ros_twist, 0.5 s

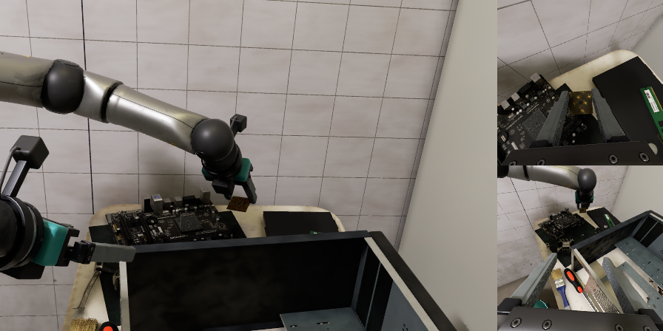R 346 -22 234, 41 72 -57, 87 -50 -1, 80. L 571 362 76, 31 55 -78, 91 -40 8, 39. Camera 437 -597 636, 13 88 -45, 99 -11 8

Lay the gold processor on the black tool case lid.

right_twist: {linear: {x: 0.000, y: 0.000, z: 0.000}, angular: {x: 0.00, y: 0.00, z: 0.00}}
right_gripper: {position: 0.080}
left_twist: {linear: {x: 0.101, y: -0.017, z: 0.002}, angular: {x: 0.20, y: -0.08, z: -0.70}}
left_gripper: {position: 0.036}
